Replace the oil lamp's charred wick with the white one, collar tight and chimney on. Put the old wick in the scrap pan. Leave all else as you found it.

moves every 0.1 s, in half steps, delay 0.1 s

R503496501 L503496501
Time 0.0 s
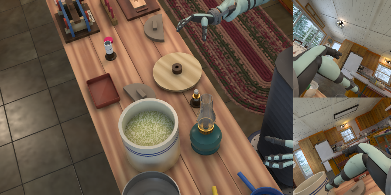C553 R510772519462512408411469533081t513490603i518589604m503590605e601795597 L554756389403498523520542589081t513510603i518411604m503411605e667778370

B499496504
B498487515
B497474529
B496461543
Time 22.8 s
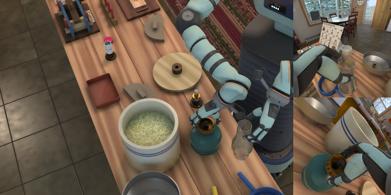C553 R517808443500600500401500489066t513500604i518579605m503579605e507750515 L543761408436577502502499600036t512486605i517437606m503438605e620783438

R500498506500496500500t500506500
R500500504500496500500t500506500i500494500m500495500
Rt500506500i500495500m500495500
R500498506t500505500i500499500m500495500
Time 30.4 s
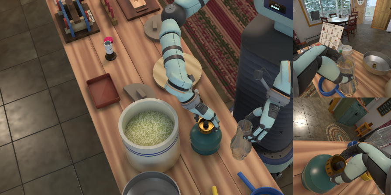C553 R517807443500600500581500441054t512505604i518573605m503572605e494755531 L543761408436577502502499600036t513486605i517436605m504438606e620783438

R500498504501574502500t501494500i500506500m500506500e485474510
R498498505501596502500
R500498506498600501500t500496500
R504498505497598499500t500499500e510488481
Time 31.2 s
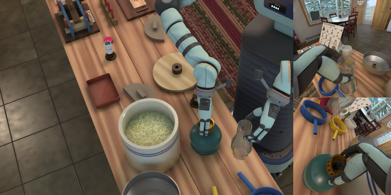C553 R517807443501600501458501409066t513500604i518579605m503578605e493746530 L543761408436577502502499600036t513486605i517436605m504438606e620783438

R500498504501610502500
R502498506501608502500
R503498507501588502500
R503498507501562502500
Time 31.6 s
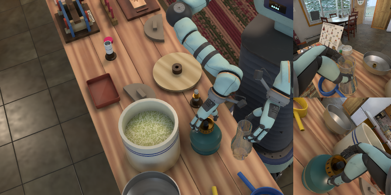C553 R517807443500600500406500467066t513500604i518579605m503578605e504746517 L543761408436577502502499600036t513486605i517436605m504438606e620783438

R500498506501536502500
R500498506
hold
hold
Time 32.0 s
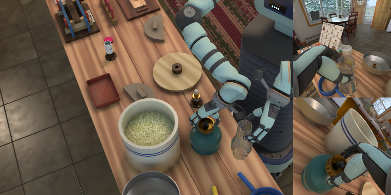C553 R517807443500600500401500489066t513500604i518579605m503578605e508745514 L543761408436577502502499600036t513486605i517436605m504438606e620783438

R500498506499498498500t500502500i500498500m500498500
R500498506499496498500t500505500i500495500m500495500
Ri500495500
Rt500505500i500495500m500495500 Lt500489498i501508499
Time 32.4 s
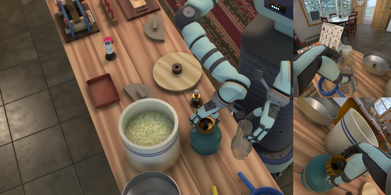C553 R517807443500600500401500487060t513503605i518576605m503575605e507745515 L543761408436577502502499600036t513486605i517436605m504438606e620783438

Rt500505500i500495500m500495500
R502498506500496500500t500505500i500495500m500495500
R502498506500478500500t500499500i500499500m500495500
R502498506500456500500t500504500i500497500m500499500
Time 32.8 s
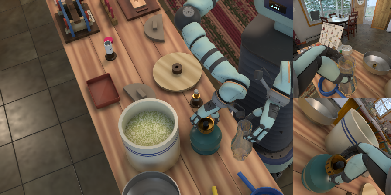C553 R517807443500600500401500484053t513506604i518572605m503571606e506746516 L543761408436577502502499600036t512486604i518437605m504438606e620783438

R501500504500428500500t500510500i500493500m500497499
R501500504500404500500t500517499i499489500m500495499
R500500506499394498500t501517499i499489500e459514550
R500502504499392498500t501517498i500488499m501493499
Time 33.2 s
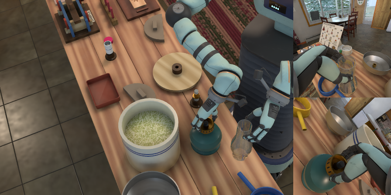C553 R517807443500600501428501431051t513508605i518572605m503571605e495748528 L543761408436577502502499600036t512486604i518437605m504438606e620783438

R501504504499392498500 Lt502488498m500504498
R502504506499392498500
R500504506499396498500
R500504506499400498500
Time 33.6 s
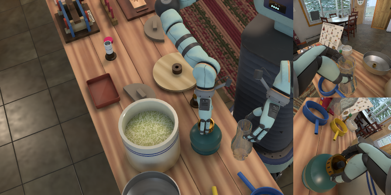C553 R517807443499600501502501400051t512508604i518571605m503571605e489748537 L543761408436577502502499600036t512486604i518437605m504438605e620783438

R500502504502400499500
R500502504501398497500
R502502506499412496500
R505502507499436496500
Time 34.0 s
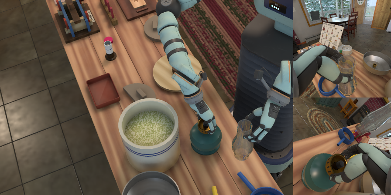C553 R517807443499600500569501428051t513508604i518571605m504571605e493755532 L543761408436577501502499600036t512486604i518437605m504438605e620783438

R503496507501464497500
R503490507
R503490507 Lt503488498
hold
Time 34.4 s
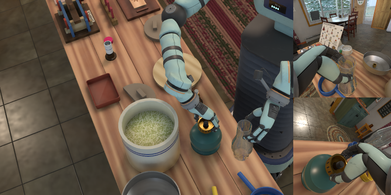C553 R517806443500600500584500446051t513507604i519571605m504570605e495755530 L543761408436577502502499600036t512486604i518437605m504438605e620783438

hold
R502498506
hold
R502490506
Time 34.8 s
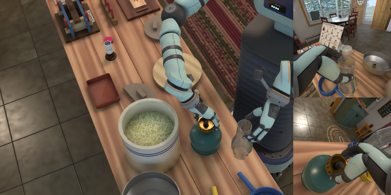C553 R517806443500600500584500446051t513507604i519571605m504570605e495755530 L543761408436577502502499600036t514486604i518437605m504438605e620783438

R502480506
R500464506
R500448506
R496444512500504500500
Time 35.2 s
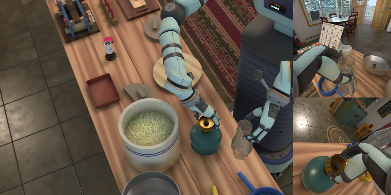C553 R517801443500600500584500445051t513507604i519571605m504570605e494751530 L543761408436577502502499600036t514486604i518437605m504438605e620783438

R487448522500510500500
R474470540500522500500e482480522
R463502555500534500500e472492545
R457536563500540500500 Lt500488498
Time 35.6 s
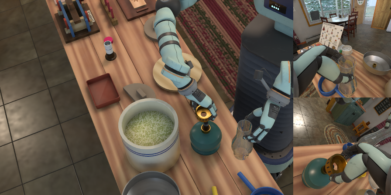C553 R513792449500600500576500435051t513507604i519571605m504570605e487746540 L543761408436577502502499600036t514486604i518437605m504438605e620783438

R459562560500542500500
R463578555500542500500
R467586549500544500500
R472588545500544500500
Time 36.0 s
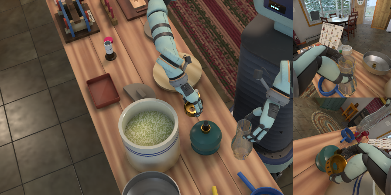C553 R504807461500600500552500414051t513507604i519571605m504570605e483752556 L543761408436577502502499600036t513486604i518437605m504438605e620783438

R476588539500540500500
R481578530500534500500t502517498i499488499
R488566524500526500500
R495548515498514501500
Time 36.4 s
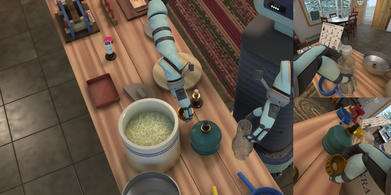C553 R499825468500600501525500403051t513507604i518571605m504570605e483759562 L543761408436577502502499600036t513486604i518437605m504438605e620783438

R498532507
R501518504501502502500
R501510504
hold
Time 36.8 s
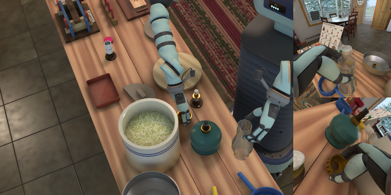C553 R499832469500600500520500402051t514507604i518571605m504570605e484762562 L543761408436577502502499600036t513486604i518437605m504438605e620783438

hold
hold
R501498504
hold
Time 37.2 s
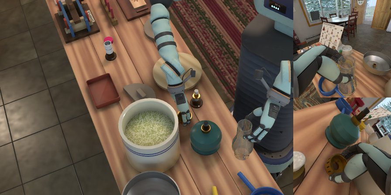C553 R499832469500600500520500402051t514507604i518571605m504570605e484762562 L543761408436577502502499600036t513486604i518437605m504438605e620783438

hold
R501500504
R501498504
Rt500517498
R501498504
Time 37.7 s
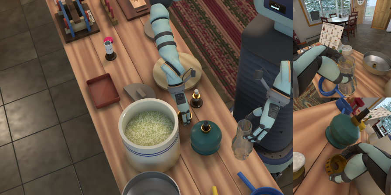C553 R499832469500600501521501402051t514507604i518571605m504570605e484762562 L543761408436577502502499600036t513486604i518437605m504438605e620783438

hold
hold
R500502504500502500500t500509500i499494500m500497500
R500506504498504501500t500501500i500499500m500499500
Rt500499500i500501500m500501500
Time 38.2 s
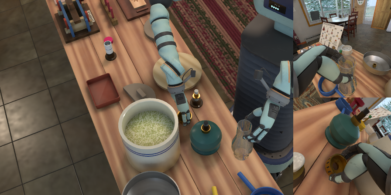C553 R499832469500600500520500402051t513507604i518571605m504570605e484762562 L543761408436577502502499600036t513486604i518437605m504438605e620783438

R500504506500502500500t500499500i500502500m500502500
Rt500499500i500502500m500503500 Lt502488498i499508499m500503500
R501502504t500498500i500503500m500503500
R501492504t500495500i500505500m500505500
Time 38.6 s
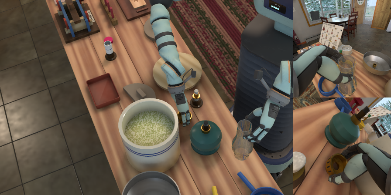C553 R499833469500600500518500402056t513505604i518573605m504573605e484762562 L543761408436577502502499600036t513486604i518437606m504438605e620783438

R501480504t500496500i500504500
R501462504499504498500
R503444503500508494500
R501426502502518489500t499500500
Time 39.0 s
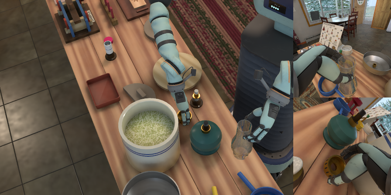C553 R499827469501600500516500401064t513501604i518577605m504577605e483758563 L543761408436577502502499600036t514486604i517437606m504438606e620783438

R502412499500528483500
R503406497499532481500
R505402496500536478500
R505400496498538477500
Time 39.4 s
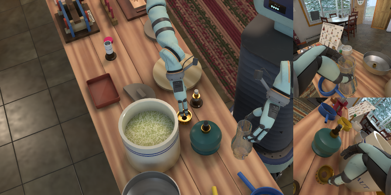C553 R500807467513599499495499400064t513501604i518577605m504577605e480748566 L543761408436577502502499600036t514486604i517437606m504438606e620783438

R506400493496536478500
R509402490494536479500
R512402487494536479500
R517406483492536479500
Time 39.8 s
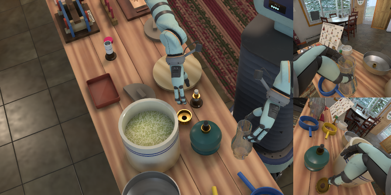C553 R502785465528595490467499406064t512501604i518577605m504577605e480738567 L543761408436577502502499600036t514486604i517437606m504438606e620783438

R523420476490538480500
R527456471489538481500 Lt500488498
R531496469487536481500
R526542473485536482500
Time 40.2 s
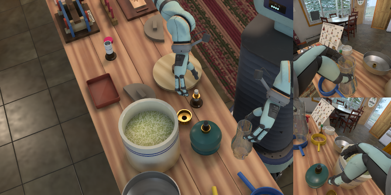C553 R507772458536589474442500419064t512501604i518577605m504577605e480735562 L543761408436577502502499600036t513486604i517437606m504438606e620783438

R519578482485538482500
R512592493484536485500
R508588499484534487500e517588472
R507566502488526490500e518568474
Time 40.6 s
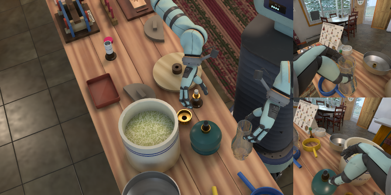C553 R511788453537581454422500437064t512501604i518578605m504577605e482751559 L543761408436577502502499600036t512486604i517437606m504438606e620783438

R505542502492516495500
R501522504
hold
hold
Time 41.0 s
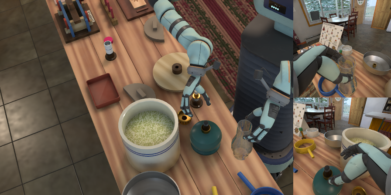C553 R512796452535577446416500446064t512501604i518578605m504577605e483758558 L543761408436577502502499600036t512486604i517437606m504438606e620783438

hold
hold
R506508498t500503500i499497500m500497500
R509518490t500509500i499491500m500492500
R514530480t500513500i500488500m500488500
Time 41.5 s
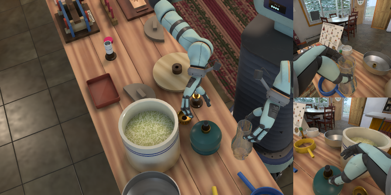C553 R513798451535577447416500446058t513504604i518574605m504574605e484759557 L543761408436577502502499600036t512486604i517437606m504438606e620783438

R518538474t500512500i500488500m500488500
R519536476t500511500i500489500m500489500
R515530484t500502500i500498500m500499500 Lt502489498
R509518490t501507499i500495499m500498499
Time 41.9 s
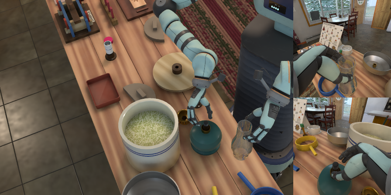C553 R516806445535577447416500446033t513516605i518561605m504562605e488766551 L543761408436577502502499600036t513486604i517437606m504438606e620783438

R505510496t500502500i500498500m500498500
Rt500501500i500499500m500499500
R501500504t500506499i500495500m500497500
Rt500501500i500499500m500499500
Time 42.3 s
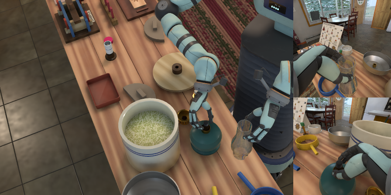C553 R517807444535577446416500446028t513519604i518559605m504561605e489767550 L543761408436577502502499600036t513486604i517437606m504438606e620783438

Rt500507499i500496499m500497499
Rt500500501i500499500m500498500
Rt500503500i500497500m500496500
Rt500502501m500496501
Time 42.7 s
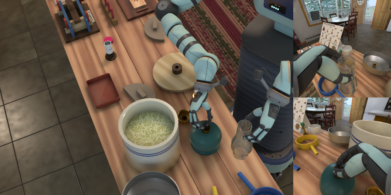C553 R517807444535577446416500446022t513523604i518556605m504558605e489767550 L543761408436577502502499600036t513486604i517437606m504438606e620783438

Rt500504500i500497500m500496500
Ri500496500m500495500
Rt500505500m500495500
Rt500502500i500496500m500495500
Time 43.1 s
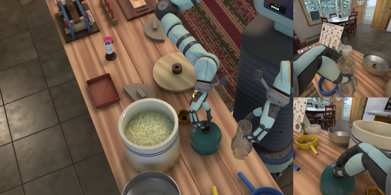C553 R517807444535577446416500446015t513525605i518552605m504553605e489767550 L543761408436577502502499600036t513486604i517437606m504438606e620783438

Rt500501500i500499500m500499500
Rt500505498i500498499m500499499
Rt500510497i500497499m500498499
R501498504
R501490504i500496499m500496499
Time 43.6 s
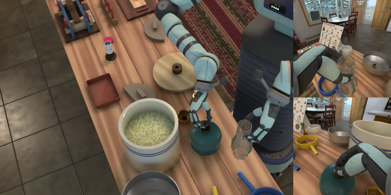C553 R517807444535577446416500446013t513527604i518552605m504553606e489767550 L543761408436577502502499600036t513486604i517437606m504438606e620783438

R500478504t500507498m500496498e502484478
R500460504e498474477
R500444506e497468475
R496432508500502500500e496462478
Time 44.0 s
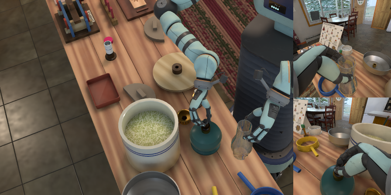C553 R517801444535577446416500446012t513527604i518551605m503553605e487762549 L543761408436577502502499600036t513486604i517437606m504438606e620783438

R493426509e495456481
R481420518503504501500e491448488
R466418528505508502500e489442498
R449422540506510504500
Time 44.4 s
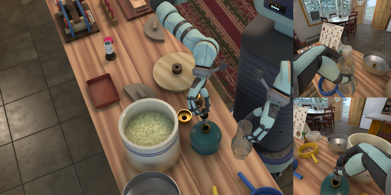C553 R514784446533578446414500448012t513527604i518551605m503553605e483750552 L543761408436577502502499600036t513486604i517437606m504438606e620783438

R437430549506510504500
R427442555506510504500
R420454560507512502500
R416466561507512502500
